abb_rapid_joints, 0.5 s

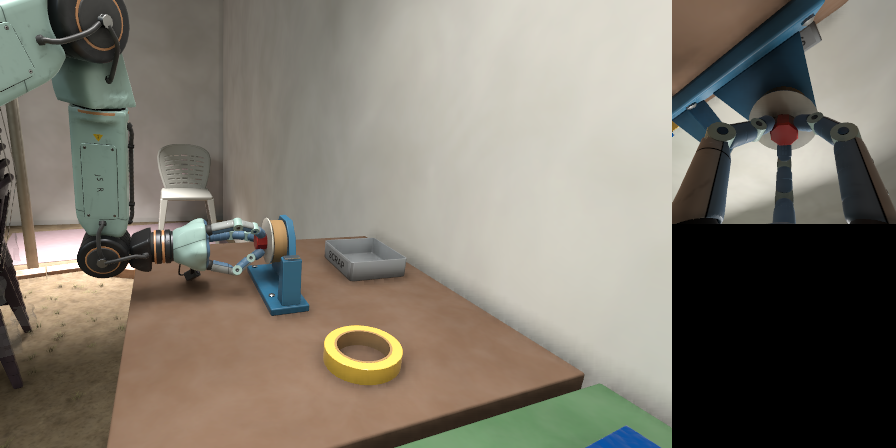R joints -47 44 124 50 -93 -37, 464 273 94, 100 -7 0, 4 47 88, 26, tips 0 -20 146, 19 10 146, -18 11 146. Torso joints 183. Base. Camera 255 -418 327, 47 85 -25, 88 -46 8
MoveAbsJ [-47.1,43.6,123.8,50.2,-92.7,-37.4], vmax, fine, tool0;
g_MoveTo 25.9;
Set_thumb [0.0,-20.3,145.7];
Set_index [18.8,10.4,145.8];
Set_middle [-18.0,10.9,145.9];
Set_torso [182.9];
Set_base [0.0,0.0,0.0];

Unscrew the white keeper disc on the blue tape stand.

MoveAbsJ [-47.1,43.6,123.8,50.3,-92.7,-12.3], vmax, fine, tool0;
g_MoveTo 39.8;
Set_thumb [0.0,-28.2,146.3];
Set_index [25.0,14.3,146.4];
Set_middle [-24.7,14.5,146.4];
